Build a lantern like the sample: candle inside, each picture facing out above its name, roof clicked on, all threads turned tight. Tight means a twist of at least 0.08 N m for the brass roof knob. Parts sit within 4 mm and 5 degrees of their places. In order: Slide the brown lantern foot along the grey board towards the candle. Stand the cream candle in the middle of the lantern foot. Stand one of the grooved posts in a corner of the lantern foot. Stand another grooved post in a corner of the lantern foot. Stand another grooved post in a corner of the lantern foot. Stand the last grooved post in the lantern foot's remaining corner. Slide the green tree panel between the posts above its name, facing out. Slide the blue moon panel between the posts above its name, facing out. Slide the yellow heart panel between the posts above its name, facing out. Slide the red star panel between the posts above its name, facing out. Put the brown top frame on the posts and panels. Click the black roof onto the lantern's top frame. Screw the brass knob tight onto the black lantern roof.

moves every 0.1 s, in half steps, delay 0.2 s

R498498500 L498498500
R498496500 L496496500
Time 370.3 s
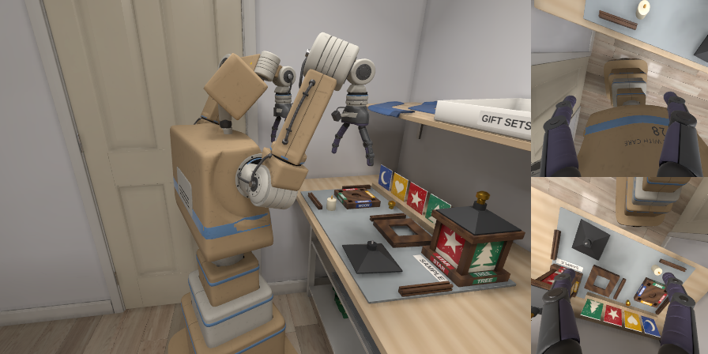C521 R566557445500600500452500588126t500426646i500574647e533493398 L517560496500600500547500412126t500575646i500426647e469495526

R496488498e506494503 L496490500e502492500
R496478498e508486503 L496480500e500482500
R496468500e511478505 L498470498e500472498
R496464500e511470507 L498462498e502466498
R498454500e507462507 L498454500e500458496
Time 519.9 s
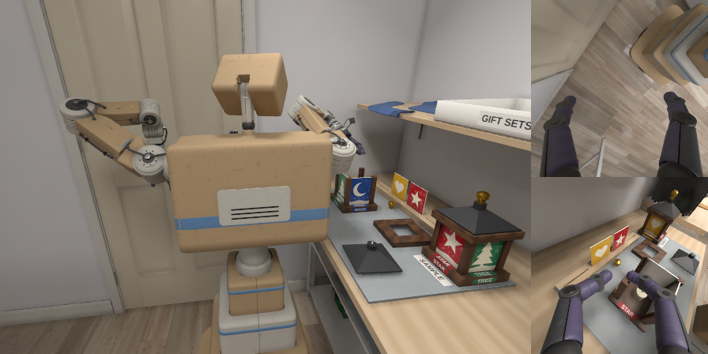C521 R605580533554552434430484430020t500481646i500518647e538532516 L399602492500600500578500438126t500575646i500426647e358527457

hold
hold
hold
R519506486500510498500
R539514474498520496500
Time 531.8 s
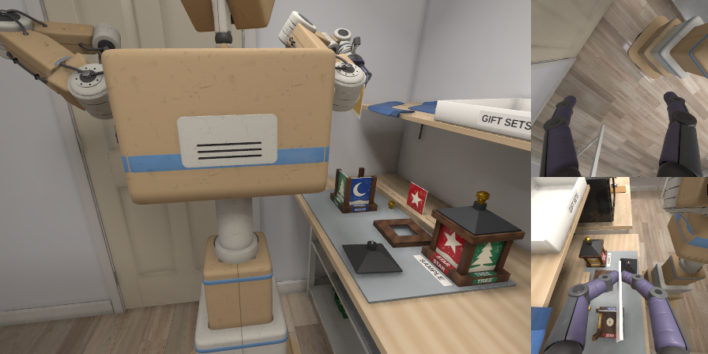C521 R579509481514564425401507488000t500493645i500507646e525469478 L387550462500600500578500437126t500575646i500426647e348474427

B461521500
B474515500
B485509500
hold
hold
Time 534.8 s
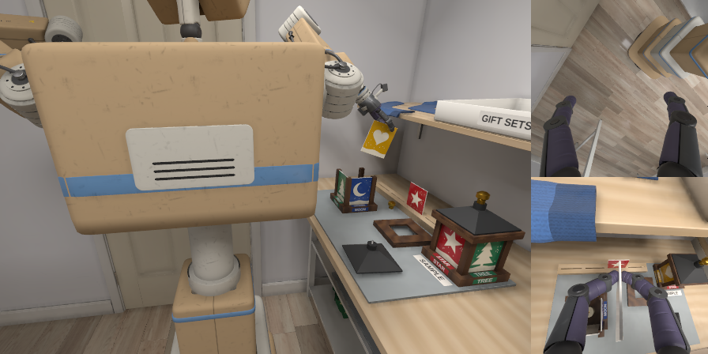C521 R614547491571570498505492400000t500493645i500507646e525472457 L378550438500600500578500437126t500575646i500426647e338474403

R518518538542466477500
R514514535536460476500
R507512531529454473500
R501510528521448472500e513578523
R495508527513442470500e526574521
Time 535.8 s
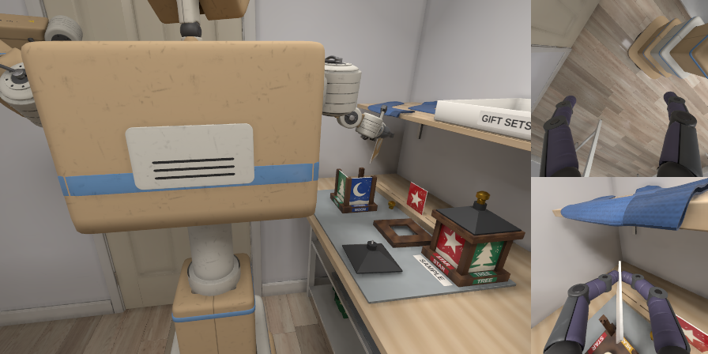C521 R617556512552527581581515443000t500493645i500507646e530504467 L378550438500600500578500437126t500575646i500426647e338474403

R464526506479420488500
R470536501479438494500
R480536498486462500500
R490528497492482501500
R496518498
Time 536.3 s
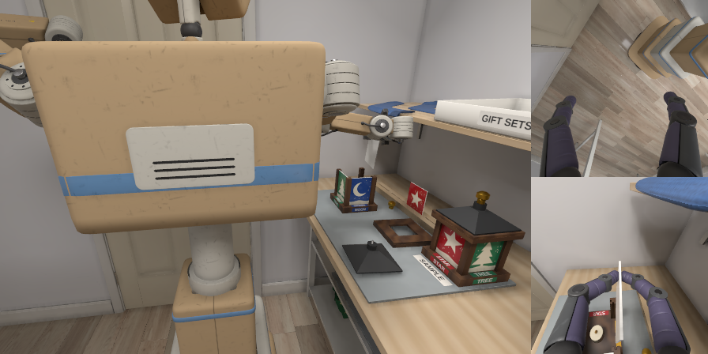C521 R608562515497536593600499504000t500493645i500507646e543532463 L378550438500600500578500437126t500575646i500426647e338474403

R498508498500498500500
hold
hold
hold
hold
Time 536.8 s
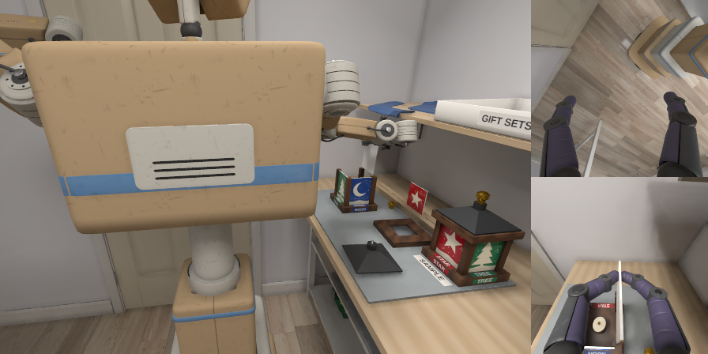C521 R606567515489539591599500512000t500493645i500507646e546535461 L378550438500600500578500437126t500575646i500426647e338474403

hold
R498494498
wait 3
R500498498500502500500
R500498498498504498500
R498500500498504496500
R498500500498504496500
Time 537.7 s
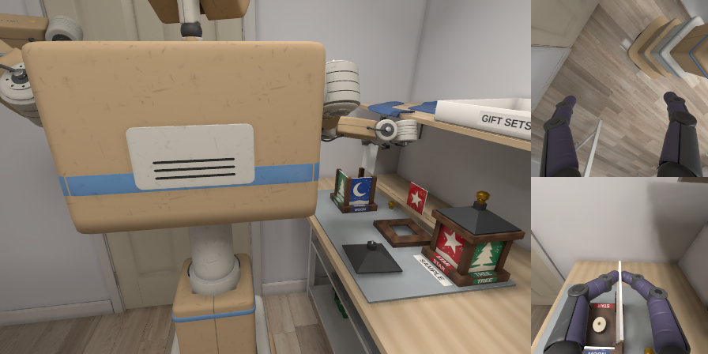C521 R606566515489539591599500512000t500493645i500507646e546535461 L378550438500600500578500437126t500575646i500426647e338474403

R500502498500504496500
R500506498
R500510498
R500510498
R500508498
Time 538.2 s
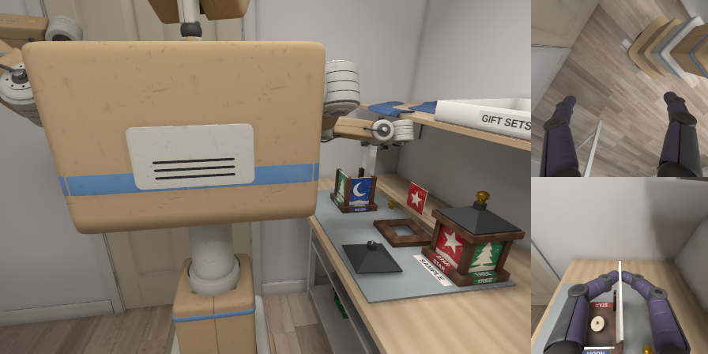C521 R606567515493540591600498509000t500493645i500507646e543536461 L378550438500600500578500437126t500575646i500426647e338474403

R500506498
R500504498
hold
hold
Rt500515492i500479489
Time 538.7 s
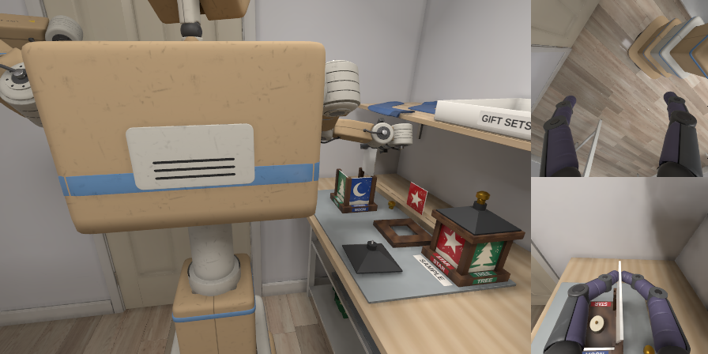C521 R606570516493540591600497509000t500493645i500507646e544537461 L378550438500600500578500437126t500575646i500426647e338474403

hold
R500502496
R500510496
R500522498
R500534498
R500544498
R500550496
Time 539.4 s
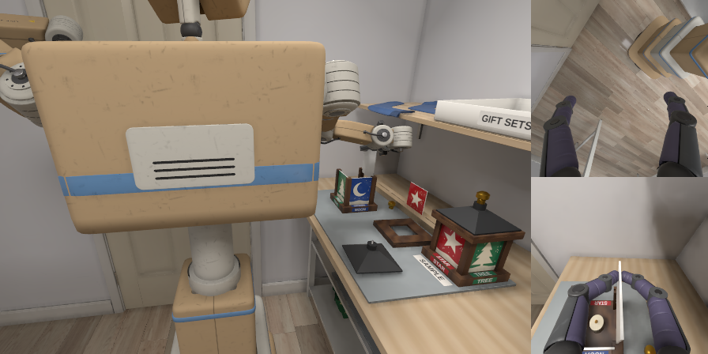C521 R606572516493540591600497509000t500493645i500507646e544537460 L378550438500600500578500437126t500575646i500426647e338474403

R500552498
R500554498
R500554496
R500550496
R500540498
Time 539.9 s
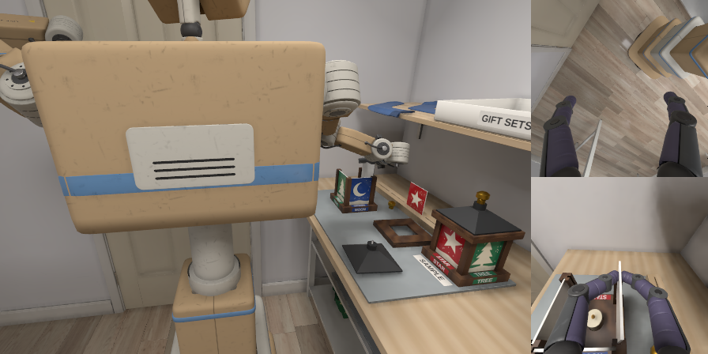C521 R606587516493540591600497509000t500493645i500507646e547540459 L378550438500600500578500437126t500575646i500426647e338474403

R500528498
R500514498
R498504496
hold
hold
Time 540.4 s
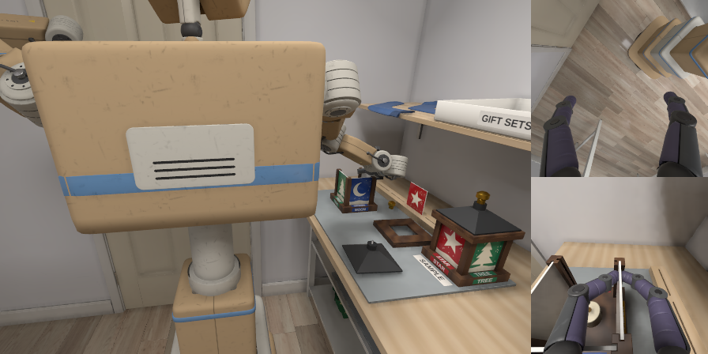C521 R606597516493540591600497509000t500493645i500507646e550544456 L378550438500600500578500437126t500575646i500426647e338474403

hold
R500498498
R500502498
R500506498
R500506498500500502500
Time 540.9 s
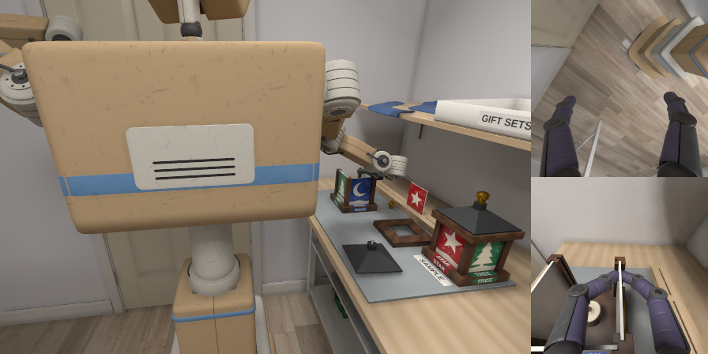C521 R606597516493541591600497509000t500493645i500507646e550544456 L378550438500600500578500437126t500575646i500426647e338474403

R500504498
hold
R500498498
hold
hold
hold
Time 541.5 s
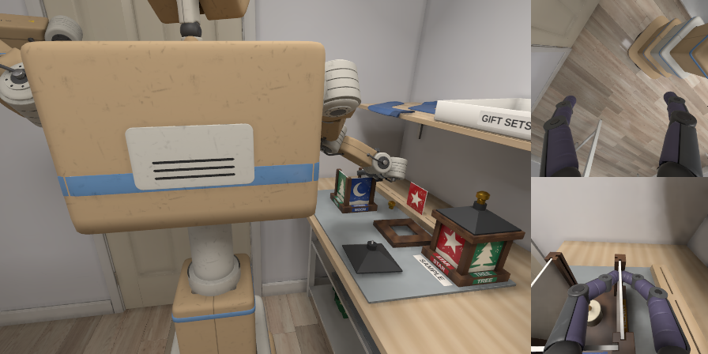C521 R606599516493540591600498509000t500493645i500507646e551544456 L378550438500600500578500437126t500575646i500426647e338474403

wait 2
Rt500514493i500480490
Rt500507497i500490496
Rt500499500i500500501
Rt500498500i500502500
Rt500496500i500504500
Rt500491500i500509499
Rt500491501i500509500
hold
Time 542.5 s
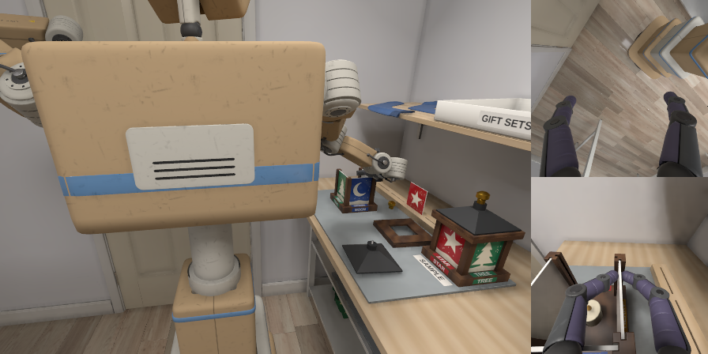C521 R606599516493540591600498509002t500490645i500509646e550544456 L378550438500600500578500437126t500575646i500426647e338474403

hold
Ri500501500
hold
R500496498
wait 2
R500490498
R500478498
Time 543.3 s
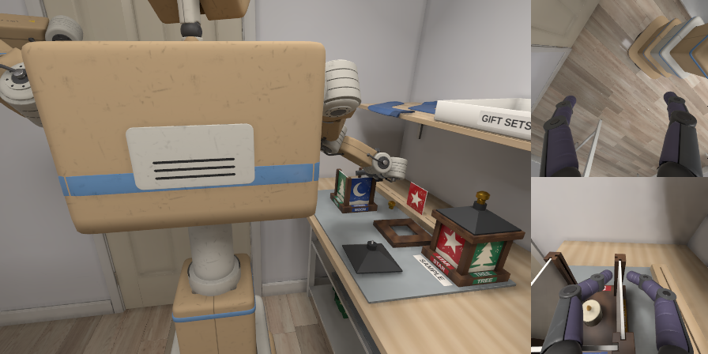C521 R606599516493541591600498509020t500482646i500518646e550544456 L378550438500600500578500437126t500575646i500426647e338474403

R505462493501496490500
R513448489502490478500
R528444481503478455500
R540452476505468433500
R549466468507460415500
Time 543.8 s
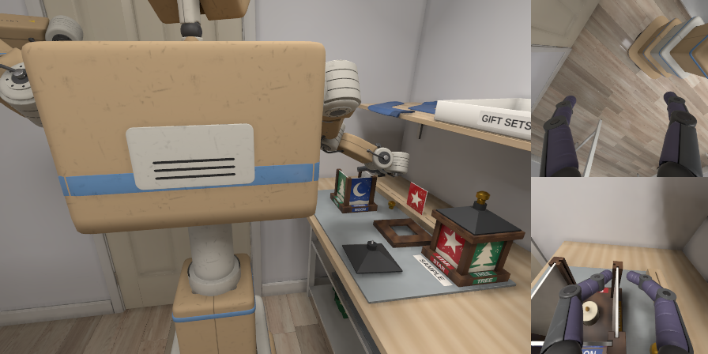C521 R607592515493541591599491512020t500482646i500518646e549543457 L378550438500600500578500437126t500575646i500426647e338474403

R551482466506456407500
R551494466506454405500
R549502466506454405500
R546506465506452405500
R544508465504452405500
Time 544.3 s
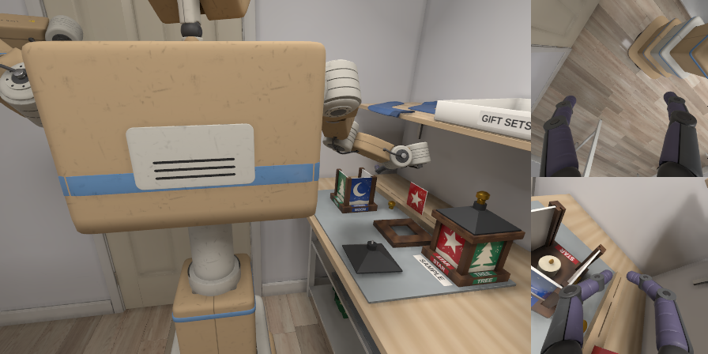C521 R619585508492543590559429539020t500482646i500518646e561543453 L378550438500600500578500437126t500575646i500426647e338474403

R544510465503452403500
R542510465504452405500
R542510465502450407500
R540510463500448409500
R540512461498444408500
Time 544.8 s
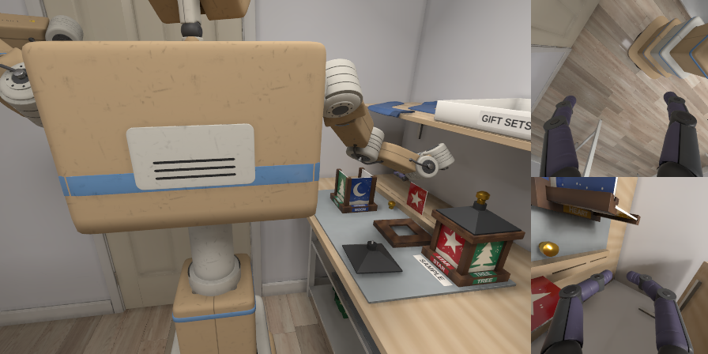C521 R631589500491547588467415542020t500482646i500518646e576548440 L378550438500600500578500437126t500575646i500426647e338474403

R540512463496444410500
R538512464493444416500
R534514466490446427500e547468451
R525514473490458445500
R516510482494472464500
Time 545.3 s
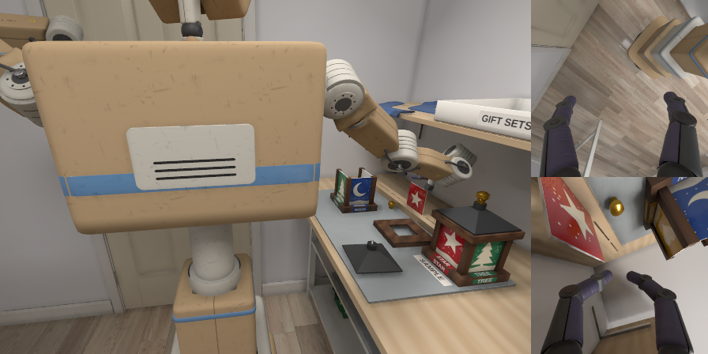C521 R642593491490557582405471509020t500482646i500518646e592547421 L378550438500600500578500437126t500575646i500426647e338474403

R507506491496486480500
hold
hold
hold
hold
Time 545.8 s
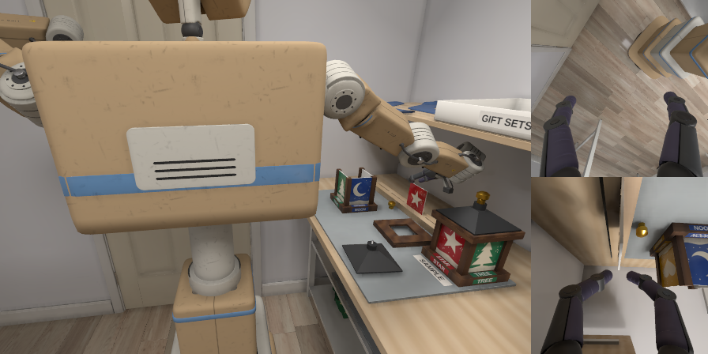C521 R647596487490564576401500487020t500482646i500518646e597543417 L378550438500600500578500437126t500575646i500426647e338474403

hold
R496494498
hold
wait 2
R498506496498500500500
R498518498496500498500
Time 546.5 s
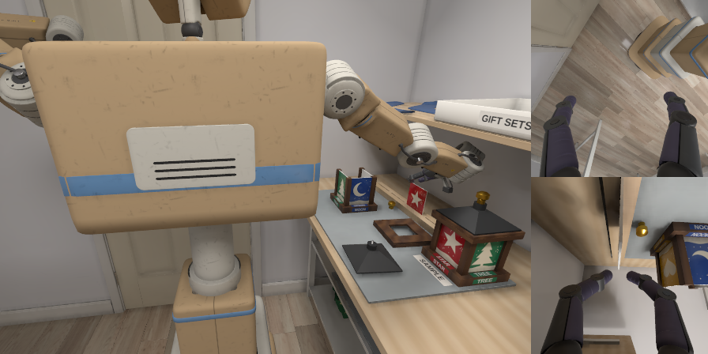C521 R646596487490564576401500487020t500482646i500518646e596543417 L378550438500600500578500437126t500575646i500426647e338474403

R498532498494500499500
R498542498492500499500
R500544498492500499500
R500538500492500497500
R500524498e495500513
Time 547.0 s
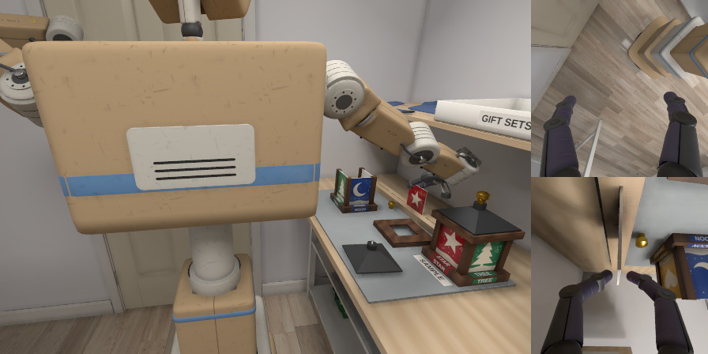C521 R646603487490567573401499487020t500482646i500518646e597542417 L378550438500600500578500437126t500575646i500426647e338474403

R498514498496500498500e491504513
R498504498
hold
hold
Rt500505500i500496500
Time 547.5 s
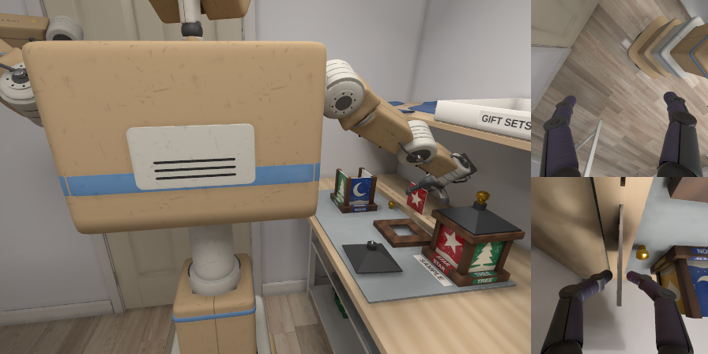C521 R646610487490570570401500487020t500482646i500518646e597542419 L378550438500600500578500437126t500575646i500426647e338474403

hold
Rt500505500i500496500
Rt500505500i500495500
Rt500505500
Rt500505500i500495500
Rt500505500i500495500
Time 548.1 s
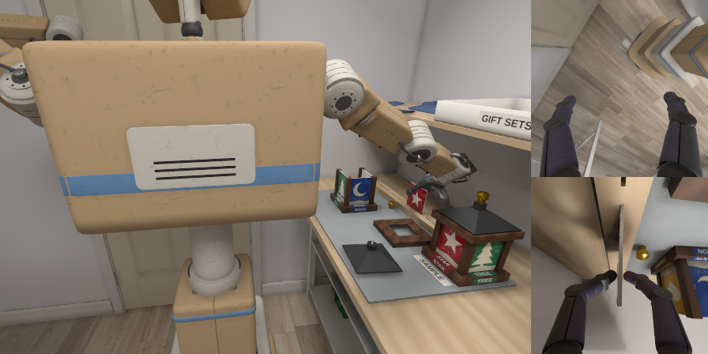C521 R646610487491570570401500487007t500489646i500513646e597542419 L378550438500600500578500437126t500575646i500426647e338474403

Rt500504500i500495500
Rt500503499i500496499
Rt500508496i500487494
Rt500514492i500479488
Rt500515491i500477487
Rt500516492i500477488
Ri500477488
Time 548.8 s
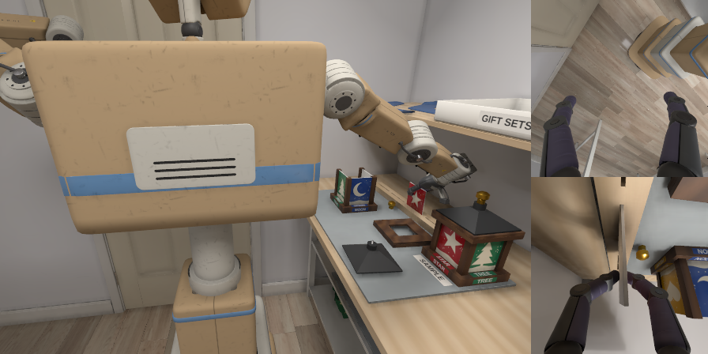C521 R646610487490570570401500487000t500494646i500508646e597542419 L378550438500600500578500437126t500575646i500426647e338474403

hold
Rt500515492
hold
R498494498
R500484498
R498472498500502500500
R494460503502504498500
R485452514503506494500
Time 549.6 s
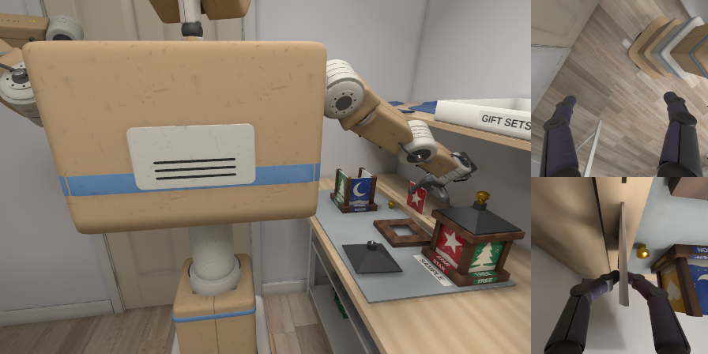C521 R647608487491571570401500487000t500494646i500508646e597542419 L378550438500600500578500437126t500575646i500426647e338474403

R473454529505508489500
R458464543507512487500
R440470557508514483500
R425470567504512479500
R412460574497508476500
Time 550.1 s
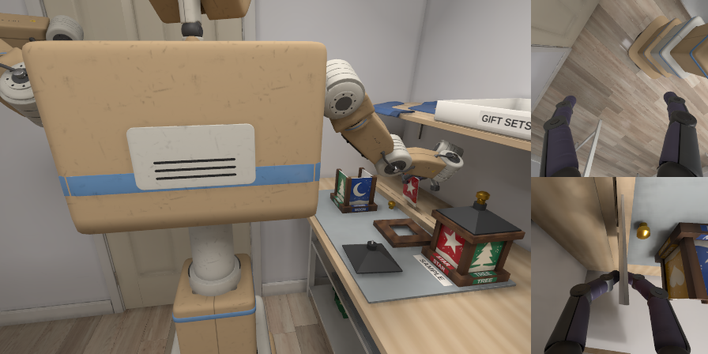C521 R641599494502569572400508495000t500494646i500508646e585552425 L378550438500600500578500437126t500575646i500426647e338474403

R411448572487506477500
R415438566478504482500
R430432556472508487500
R443434547471518493500
R454438539474530497500
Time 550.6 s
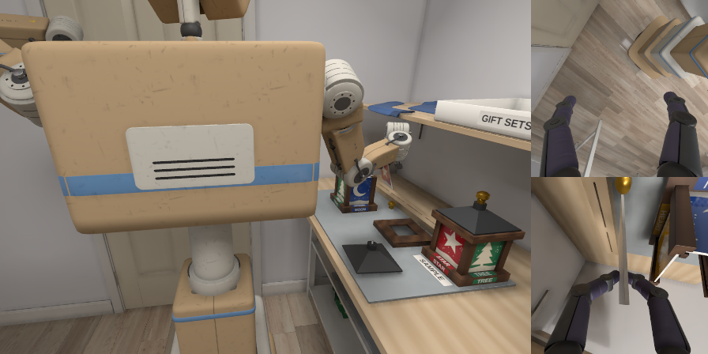C521 R620587512520575563404526499000t500494646i500508646e563563433 L378550438500600500578500437126t500575646i500426647e338474403

R460442535482546500500
R461450528492560501500
R460458522504574502500
R460462519516582502500
R459468515528590501500
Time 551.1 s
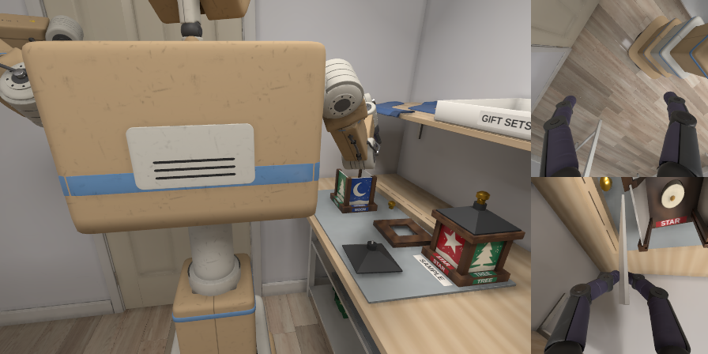C521 R609574521540583538410529532000t500494646i500508646e570555439 L378550438500600500578500437126t500575646i500426647e338474403

R459474509536592498500
R458486501540590494500
R457496495539584492500
R467510492531564493500
R477520492520542496500
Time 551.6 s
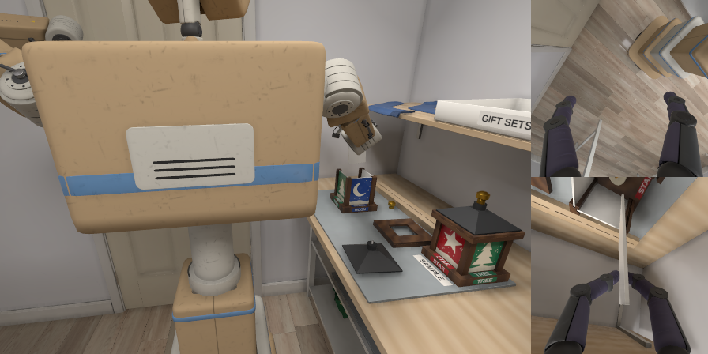C521 R599568524564574517462511592000t500494646i500508646e573543447 L378550438500600500578500437126t500575646i500426647e338474403

R487522493510522499500
R493516495
R500508496
R500502498
hold
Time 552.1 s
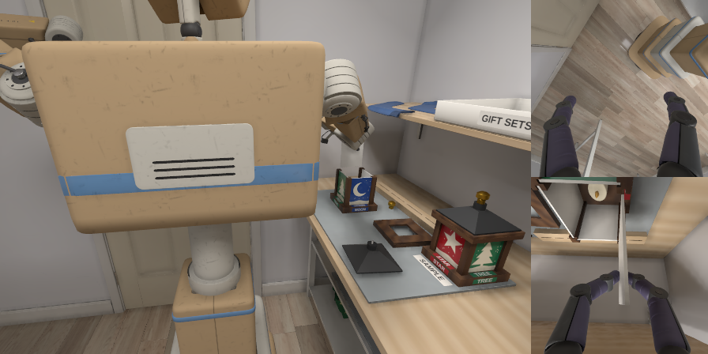C521 R595573522570571508488500599000t500494646i500508646e568540451 L378550438500600500578500437126t500575646i500426647e338474403

hold
hold
hold
hold
R502498496
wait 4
R502498496502498500500
R502498496504498502500
R502500496506498503500
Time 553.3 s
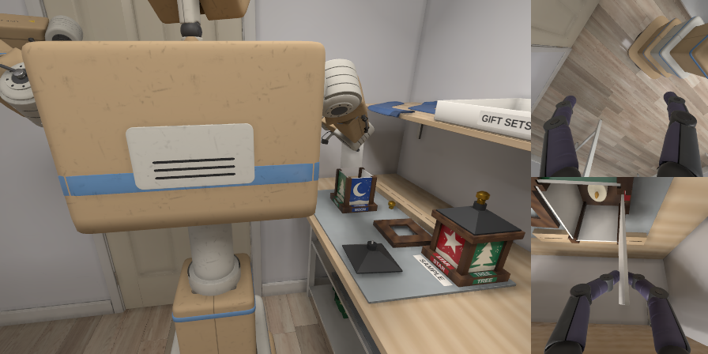C521 R596573522570571509488500599000t500494646i500508646e568540451 L378550438500600500578500437126t500575646i500426647e338474403

R502500496
R502502496502498502500
R500504498502498500500
R500506498
R500508498
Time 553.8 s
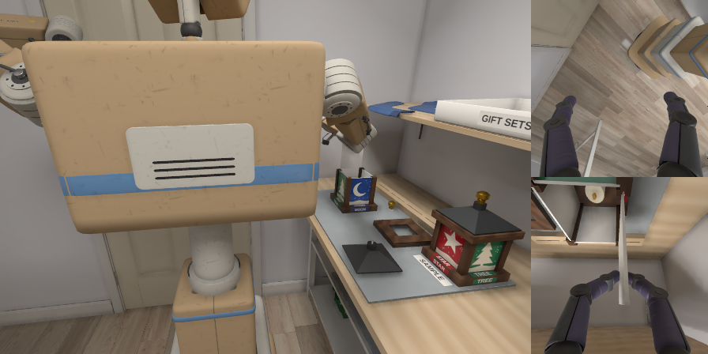C521 R596574522568572512486496599000t500494646i500508646e570542449 L378550438500600500578500437126t500575646i500426647e338474403

R500508496
R500506496
R500506496
hold
R500500498
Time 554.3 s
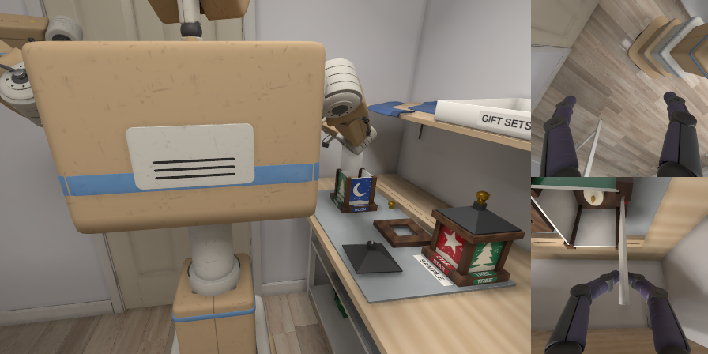C521 R596577522569572513486496599000t500494646i500508646e570543449 L378550438500600500578500437126t500575646i500426647e338474403

hold
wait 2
R500504496
R500514496
R500530496
R500540498
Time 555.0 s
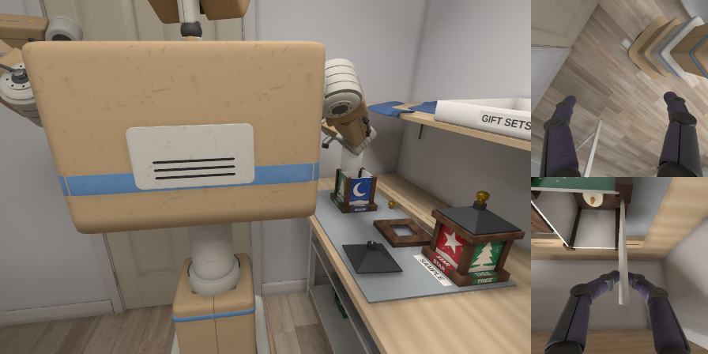C521 R596578522569572513486496599000t500494646i500508646e569544449 L378550438500600500578500437126t500575646i500426647e338474403

R500550498
R498552496
R500554496
R500554498
R500552496
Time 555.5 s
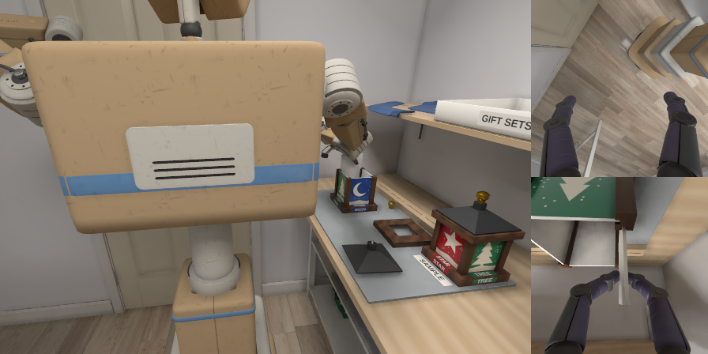C521 R596589522569572512486496599000t500494646i500508646e566547448 L378550438500600500578500437126t500575646i500426647e338474403

R498546496
R500534496
R500522498
hold
R500500498500500502500
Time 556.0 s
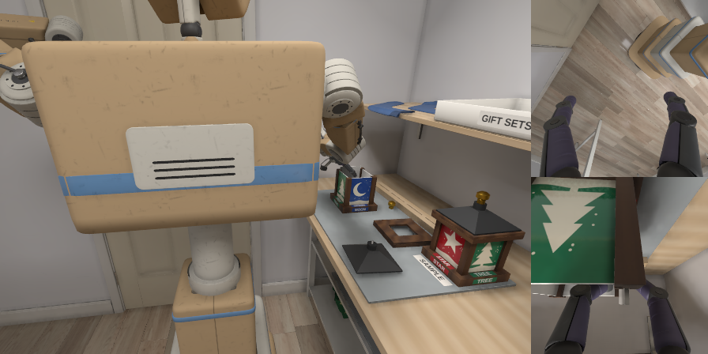C521 R596602522569571512486496599000t500494646i500508646e562550448 L378550438500600500578500437126t500575646i500426647e338474403

Ri500476487
hold
R500496496
R500500496
R500502496
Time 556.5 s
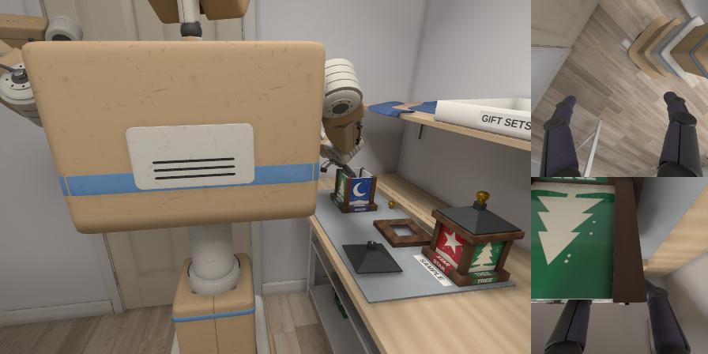C521 R596604522568572513486496599000t500494646i500508646e561550448 L378550438500600500578500437126t500575646i500426647e338474403

R500504498
R500504498
R500504496
R500496496
hold
